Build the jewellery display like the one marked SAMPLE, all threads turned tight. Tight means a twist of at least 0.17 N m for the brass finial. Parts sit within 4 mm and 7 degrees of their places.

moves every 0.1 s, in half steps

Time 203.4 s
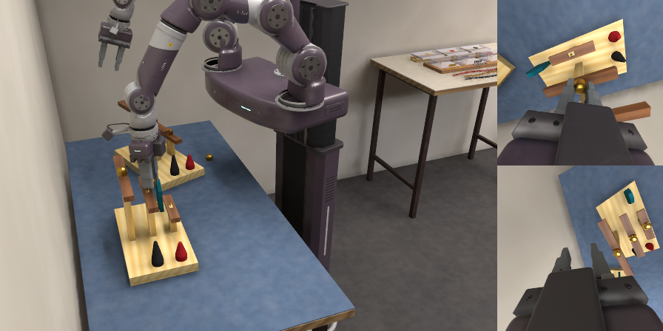C528 R385621646466594500591533526040e456520646 L431661533500600500480500402024e472549548

L487506506
L491506504
L495502503
L498500501
hold
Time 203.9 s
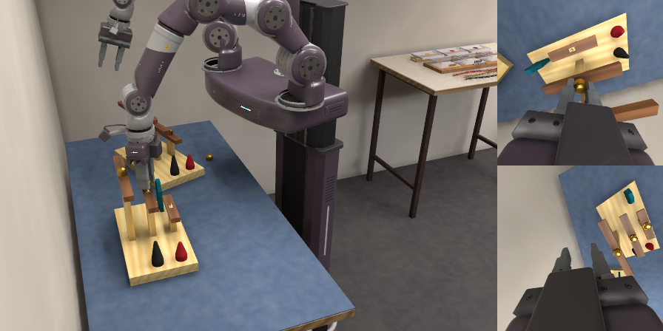C528 R385621646466594500591533526040e456520646 L429662534499600500480500402024e470551548

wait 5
L502500499
L501504502
L501508502501500502500
L503508501
L502508499
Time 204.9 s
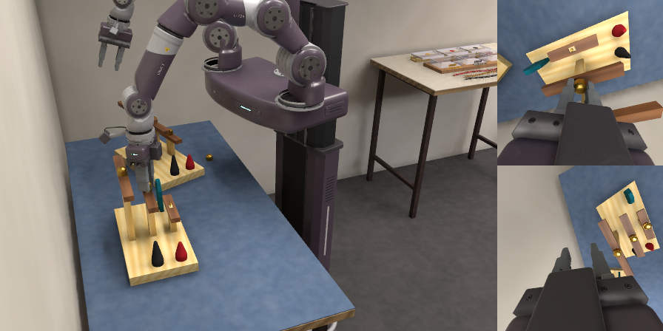C528 R385621646466594500591533526040e456520646 L428664534498600500480500402024e470552548

L502508499
L503508501
L503508501
L503506501
L503498501
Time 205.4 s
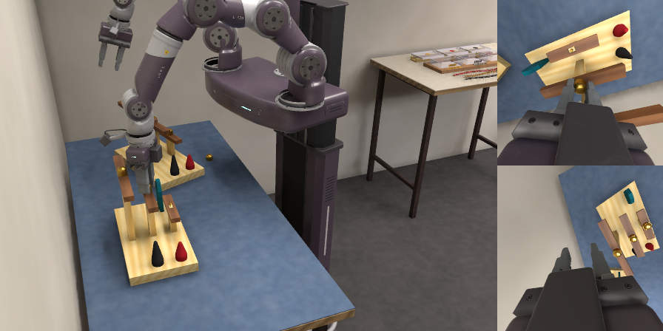C528 R385621646466594500591533526040e456519646 L428665534498600500480500402024e469553548

hold
L502498499
hold
hold
hold
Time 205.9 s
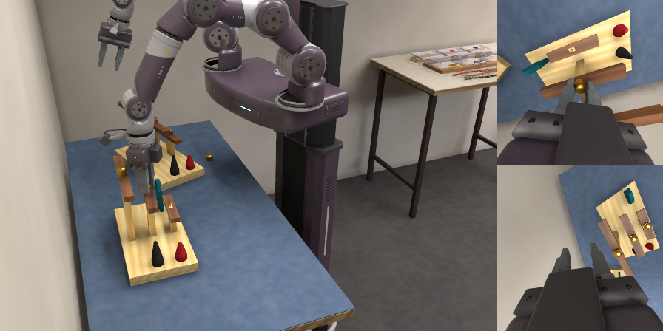C528 R385621646466594500591533526040e456520646 L428665534499600500480500402024e469553548

L502494499
L502488499
L502474499
L504460500
L504448500
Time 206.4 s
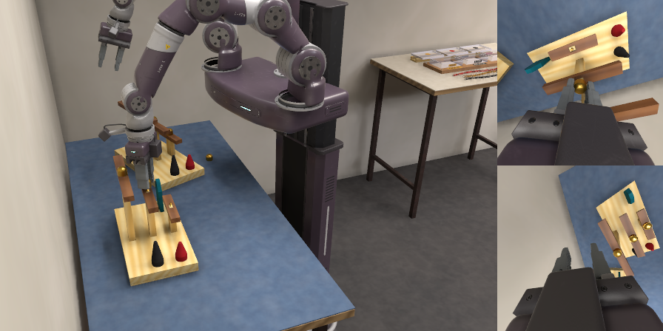C528 R384621646466594500591533526040e456520646 L428660534498600500480500402024e471550548

L502446499
L502454499
L502466499
L502482499
hold
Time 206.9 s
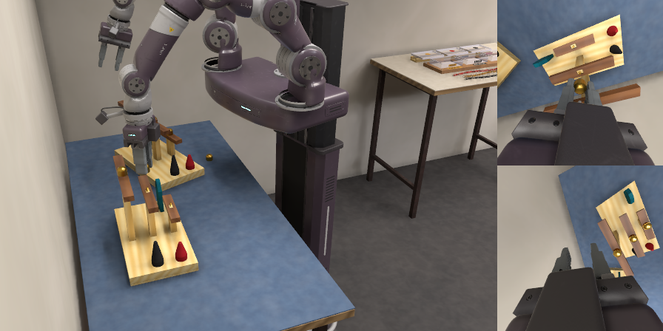C528 R385621646466594500591533526040e456520646 L428650534499600500480500402024e475544550

L503498501
hold
B500501500
B499509500
B497523499
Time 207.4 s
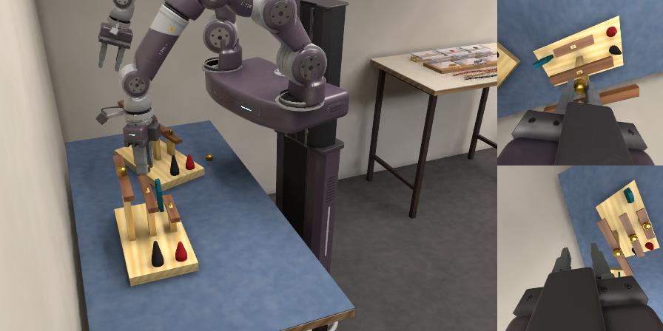C528 R386621645467594500591532526040e459519643 L430650532499600500480500402024e478543547

B495539498
B494550497
B493554497
B494552497
B495543498
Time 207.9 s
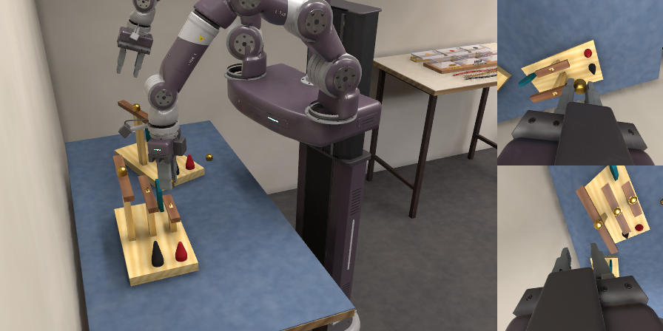C528 R405620625466594501591533525040e474519628 L448650513498600501479500402024e492543531

B497529499
hold
hold
hold
hold
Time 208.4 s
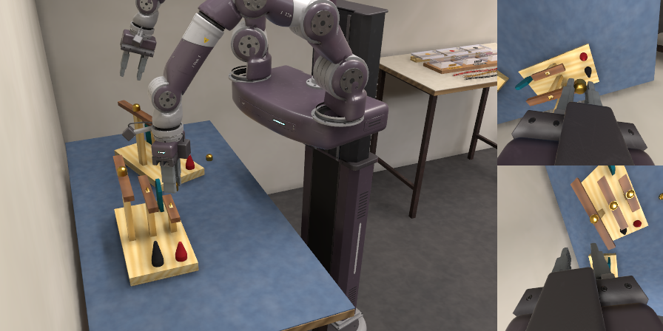C528 R406621624466594500591533525040e478520622 L449650511499600500479500402024e496544526

hold
hold
hold
hold
hold
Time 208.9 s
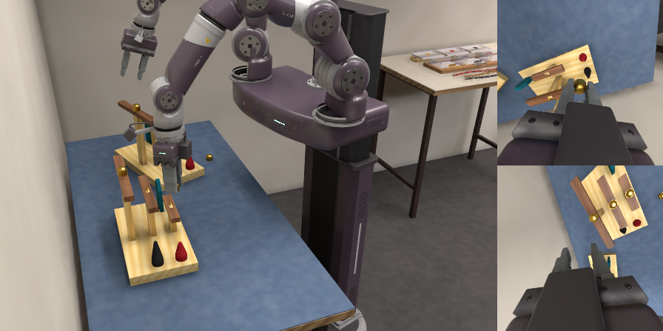C528 R407621623466594500591533525040e478520622 L450650510498600500479500402024e496544525

hold
hold
L503500505500504500500
L500502513500508500500
L498506528500516500500
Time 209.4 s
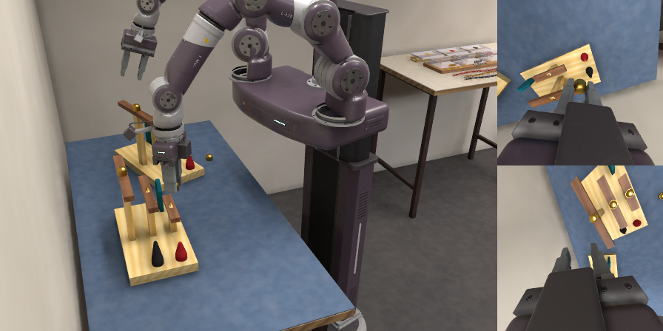C528 R407621623466594500591533525040e478520622 L449651512499600500475500403024e496544526

L494510538500522500500
L493514550500528500500
L490518558500532500500
L491528562500534500500
L491538562502534499500
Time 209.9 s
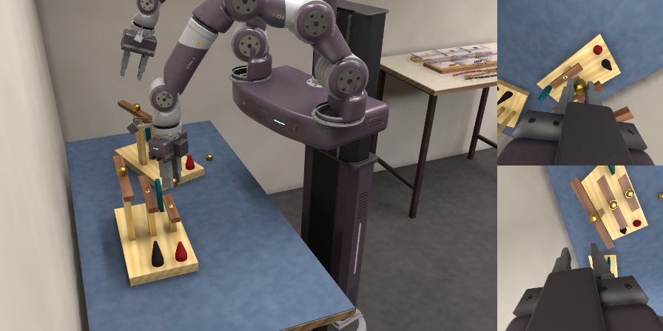C528 R407621623466594500591533525040e478520622 L446657527499600500450499414024e492547533

L492550554502530499500
L494558545500526500500
L497558532500520500500
L499554521501512502500
L501542511501506502500
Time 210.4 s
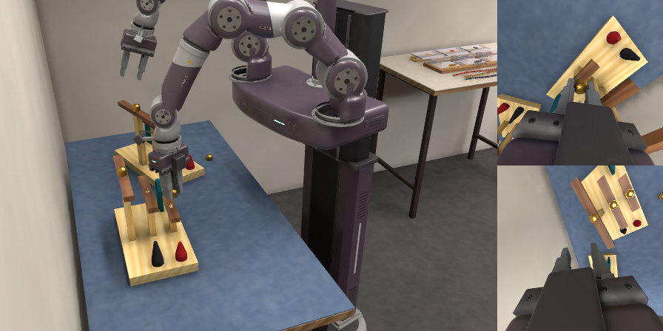C528 R407621623466594500591533525040e478520622 L444672536500600500435500424024e485557539

L502528504
L502514499
L504506498
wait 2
L503498501
hold
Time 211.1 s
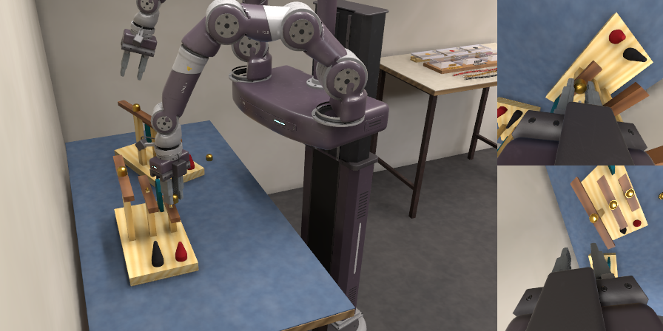C528 R407621623466594500591533525040e478520622 L445675537500600500434500425024e484560539

hold
hold
L499500503
L494504507
L489506510
L489508510503500501500
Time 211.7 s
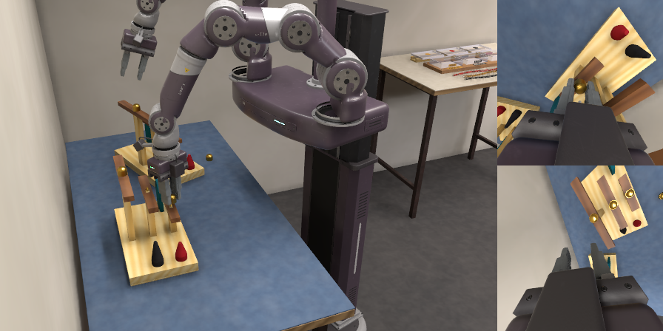C528 R407621623466594500591533525040e478520622 L442677538500600500434500425024e482562540

L494506507
L497502504
L501500502
hold
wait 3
L504500498
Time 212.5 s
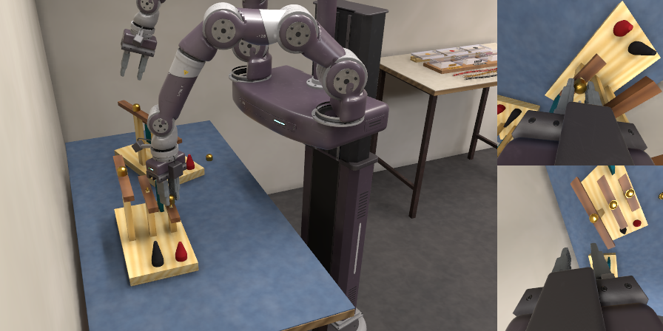C528 R407621623466594500591533525040e478520622 L442677539500600501434501425024e482563540

L504500498498500501500
L504502498
L503506501
L503508501
L502508499
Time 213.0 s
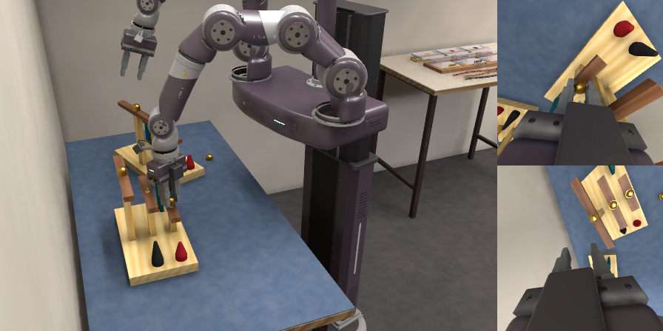C528 R407621623466594500591533525040e478520622 L442679539500600500434500425024e481564540

L502508499
L502498499
L504498498
hold
hold
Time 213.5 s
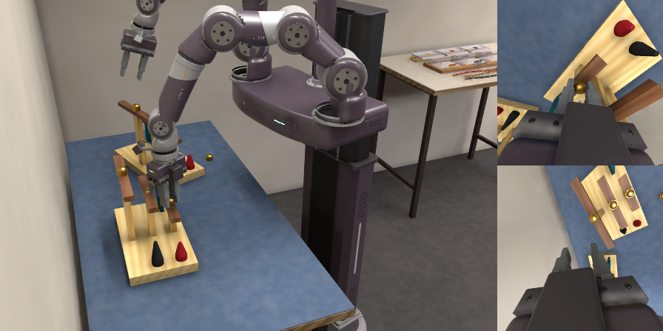C528 R407621623466594500591533525040e478520622 L442679539499600501434500425024e481565540

hold
hold
L504498500500550500500
L504498500500598500500
L502498499500620500500
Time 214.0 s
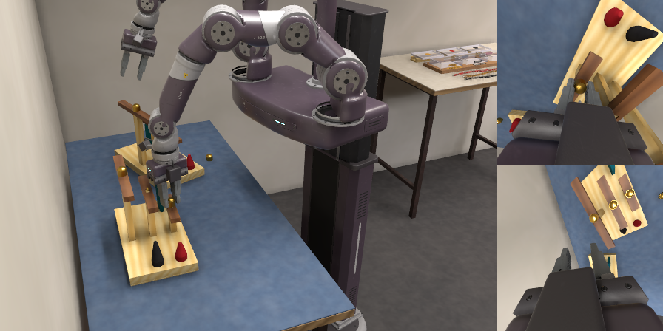C528 R407621623466594500591533525040e478520622 L442679539499600501413500451024e481564540

L502498499500620500500
L502498499500620500500
L502498499498622501500
L502498499498622501500
L502498499500622500500
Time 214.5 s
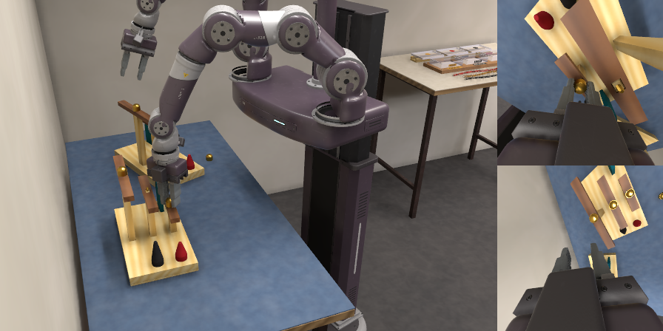C528 R407621623466594500591533525040e478520622 L442679539499600500417499556024e481565541

L502498499500622500500
L502498499500620500500
L502498499500620500500
L502498499500622500500
L502498499500620500500
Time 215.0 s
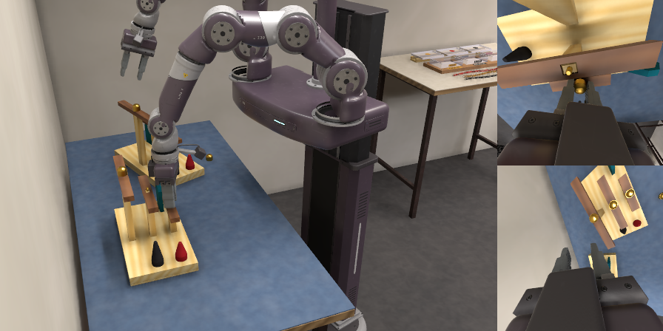C528 R407621623466594500591533525040e478520622 L442679539500600500513500599024e481565540

L502498499501620502500
L502498499501620502500
L502498499500620500500
L503498501500622500500
L503498501500622500500
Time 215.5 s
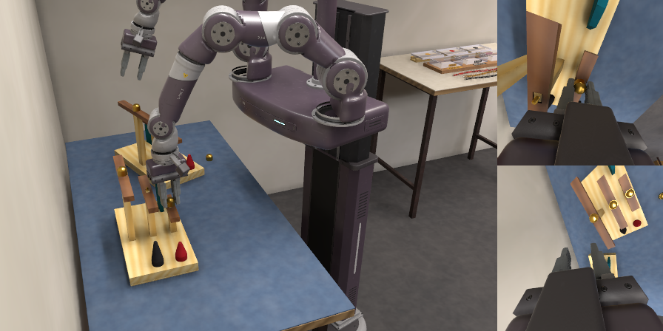C528 R407621623466594500591533525040e478520622 L442679539500600500594500533024e481565540

L502498499501622502500
L502498499501620502500
L502498499501620502500
L503498501500614500500
L503498501498574501500
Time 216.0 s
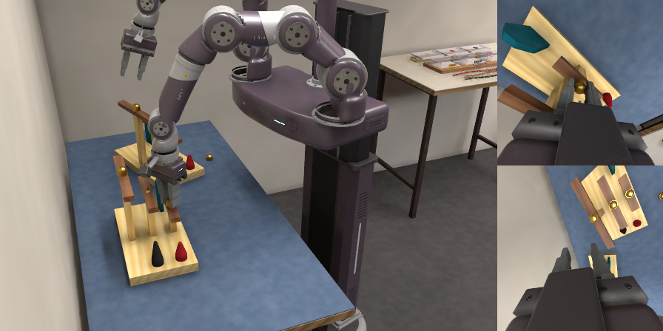C528 R407621623466594500591533525040e478520622 L442679539500600500573500432024e481565540

hold
L502498499501504502500
hold
hold
hold
hold
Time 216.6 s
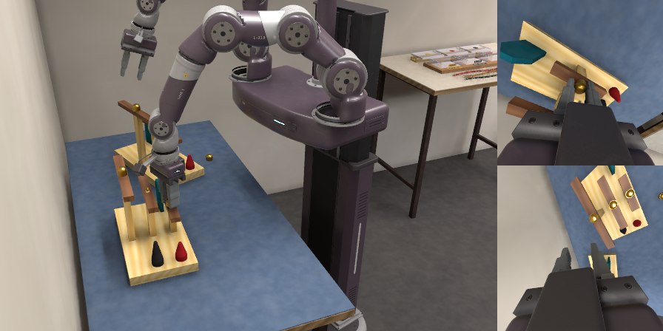C528 R407621623466594500591533525040e478520622 L442679539499600500564501423024e481565540

L502498499500502500510
hold
hold
hold
L504498500500474500500
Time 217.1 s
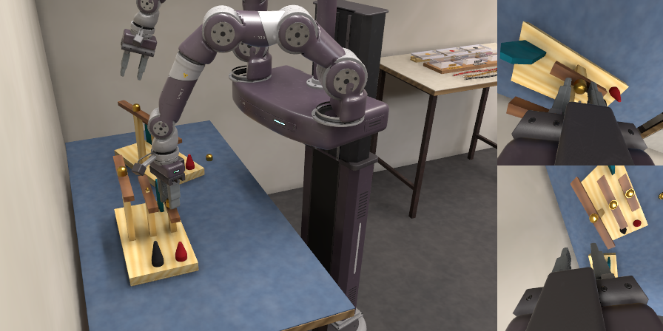C528 R407621623466594500591533525040e478520622 L442679539500600500565500424034e481565540

L504498500500432500500
L502498499500400500500
L502500499500388500500
L502500499500386500500
L503498501500388500500
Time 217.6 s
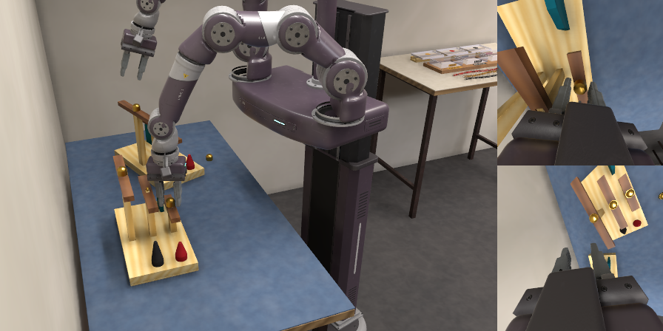C528 R407621623466594500591533525040e478520622 L442679539500600501600500506034e481565540

L503498501500388500500
L504498500500388500500
L504498498500388500500
L502498499500388500500
L502498499500388500500
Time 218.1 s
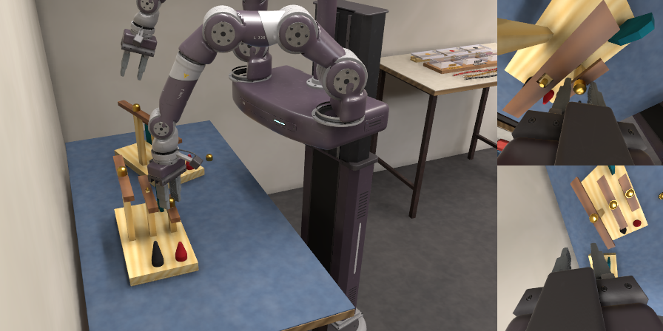C528 R407621623466594500591533525040e478520622 L442679539499600501547500588034e482565540

L503498501500388500500
L503498501500388500500
L502498499500388500500
L502498499500388500500
L504498498500388500500
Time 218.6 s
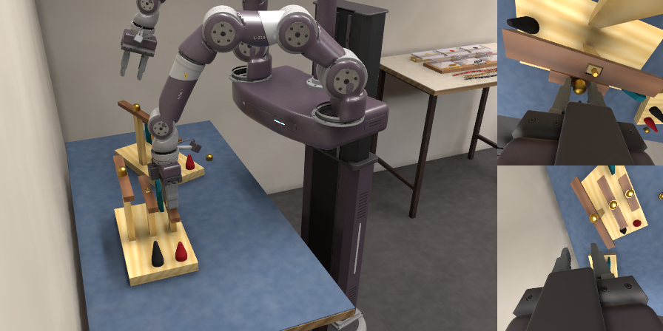C528 R407621623466594500591533525040e478520622 L442679539500600500449500586034e481565540

L504498500500388500500
L503498501500388500500
L503498501500386500500
L502498499500386500500
L502498499500388500500
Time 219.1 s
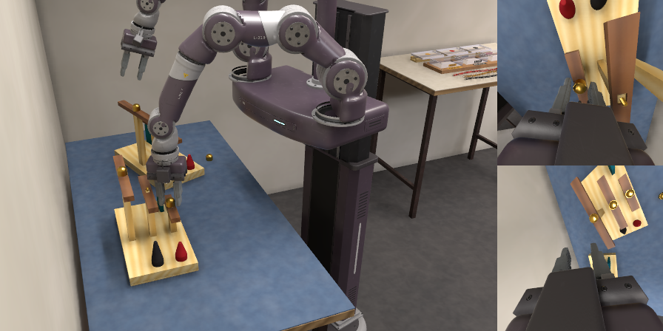C528 R407621623466594500591533525040e478520622 L442679539500600501400500500034e482565540

L502498499498388501500
L502498499498388501500
L503498501501388502500
L504498500501412502500
L504498498500456500500
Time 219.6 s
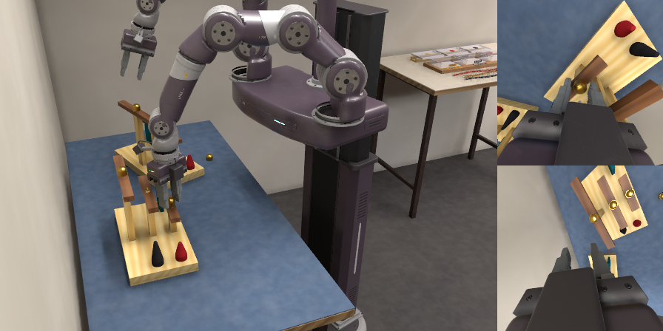C528 R407621623466594500591533525040e478520622 L442679539499600501438500422034e482565540

hold
hold
hold
L503500501500546500466
L503500501500592500500
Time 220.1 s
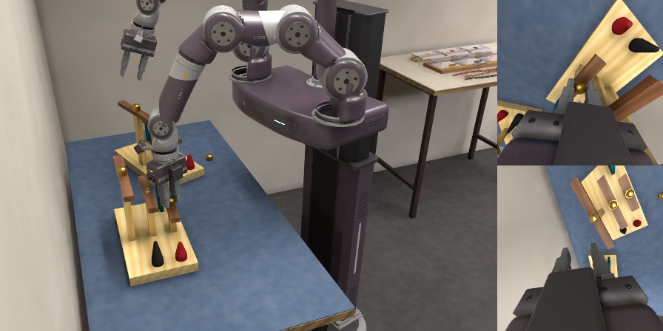C528 R407621623466594500591533525040e478520622 L442679539500600500423500436024e482565540

L502498499500612500500
L502498499501612502500
L502498499501612502500
L502498499500612500500
L502498499500612500500
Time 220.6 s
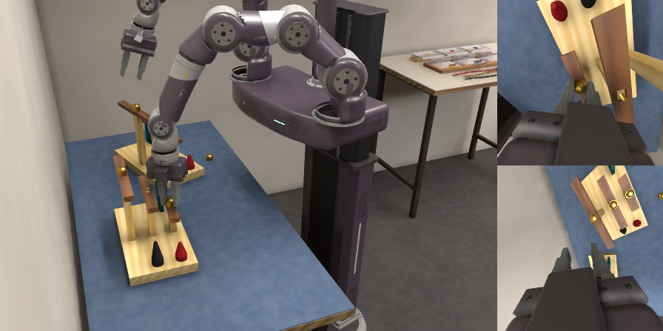C528 R407621623466594500591533525040e478520622 L442679539500600500405500532024e482565540

L502498499500614500500
L503498501500614500500
L503498501501612502500
L502498499501612502500
L502498499500612500500
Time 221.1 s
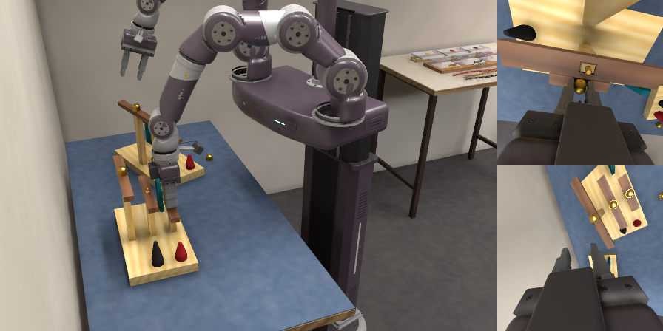C528 R407621623466594500591533525040e478520622 L442679539499600500479500598024e482565540

L502498499500612500500
L503498501500612500500
L503498501500612500500
L503498501500614500500
L502498499500612500500
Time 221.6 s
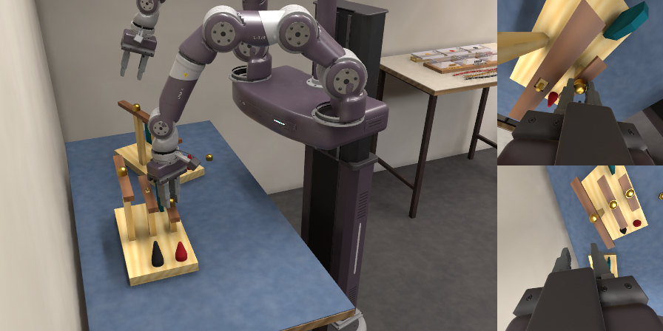C528 R407621623466594500591533525040e478520622 L442679539500600500573500568024e482565541

L502498499500612500500
L503498501502614499500
L503498501501612502500
L504500498501612502500
L504498498500612500500
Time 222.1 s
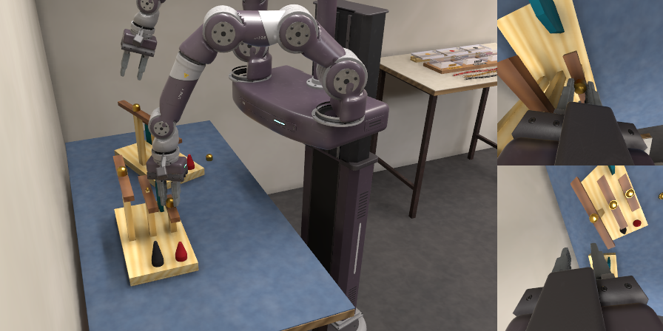C528 R407621623466594500591533525040e478520622 L442679539499600500596501473024e482565541

L502498499500612500500
L502498499500604500500
L502498499500568500500
hold
hold
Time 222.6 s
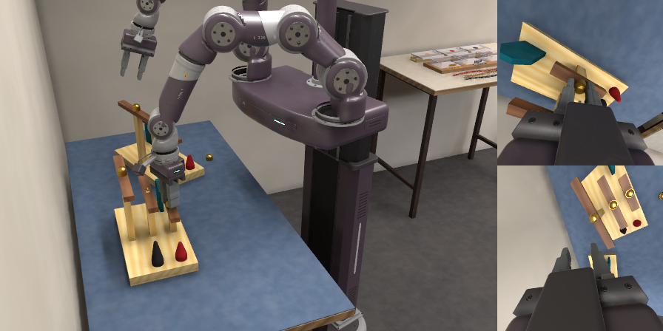C528 R407621623466594500591533525040e478520622 L442679539500600500564500423024e482565540

hold
L503498501501454502510
L503498501500410500500
L504498498500390500500
L502500499500388500500
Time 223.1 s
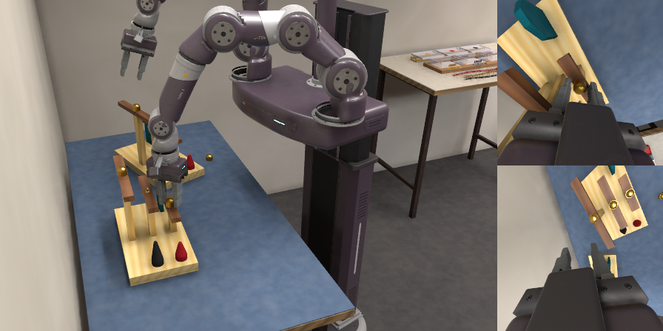C528 R407621623466594500591533525040e478520622 L442679539499600500597501474034e482565540

L502500499500388500500
L503498501500386500500
L504498500500386500500
L504498498500388500500
L502498499500388500500
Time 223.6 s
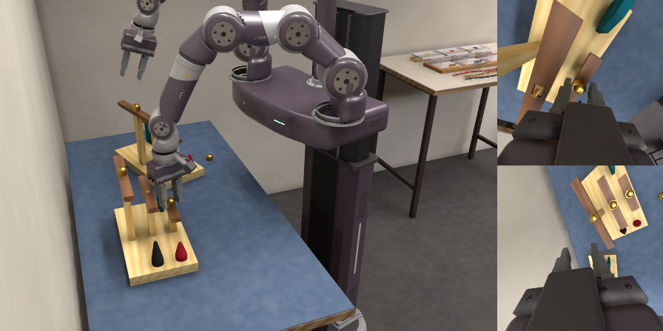C528 R407621623466594500591533525040e478520622 L442679539499600500572500570034e482565540

L502498499500388500500
L503498501500388500500
L503498501500388500500
L502498499500386500500
L504498498500386500500
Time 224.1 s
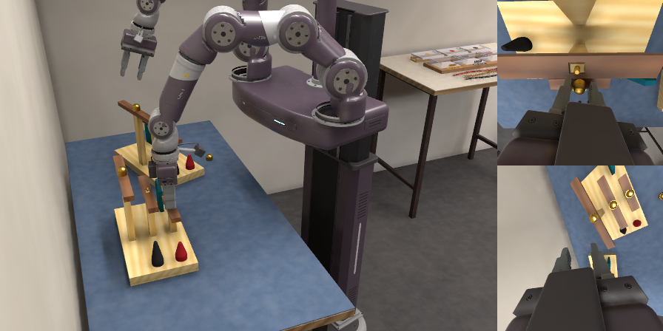C528 R407621623466594500591533525040e478520622 L442679539500600500477500597034e482565541

L504498498500388500500
L502498499500388500500
L502498499500388500500
L503498501501388502500
L503500501501388502500
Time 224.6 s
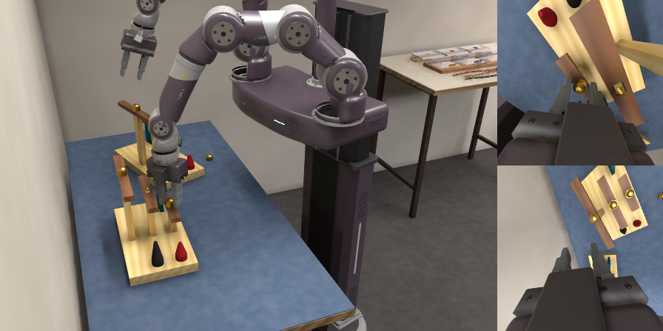C528 R407621623466594500591533525040e478520622 L442679539499600500405499531034e482565540

L502500499500388500500
L502498499500388500500
L502498499500386500500
L503498501500386500500
L504498500500394500500
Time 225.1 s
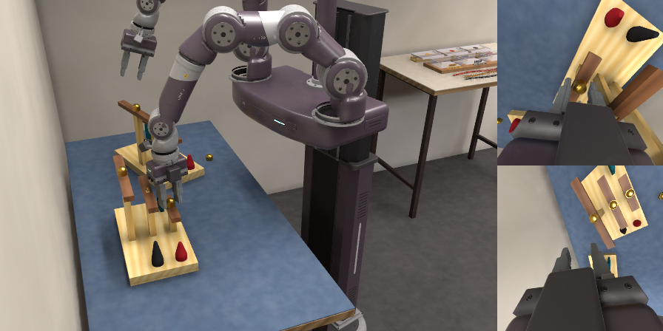C528 R407621623466594500591533525040e478520622 L442679539500600501425500434034e482565540

L502498499498434501500
L502498499
L502498499500496500500
hold
hold
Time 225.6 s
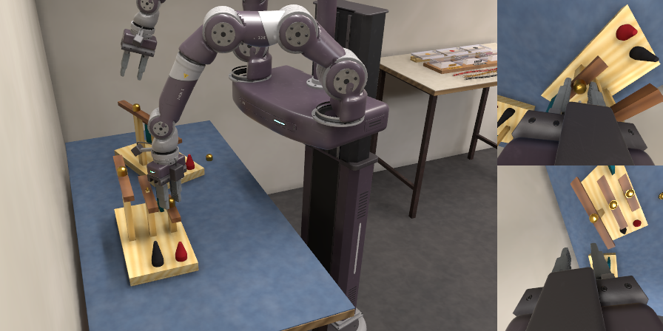C528 R407621623466594500591533525040e478520622 L442679539500600500439500421034e482565540

L503498501501546502466
L503498501501592502500
L504498500500612500500
L504498498500612500500
L502498499500614500500
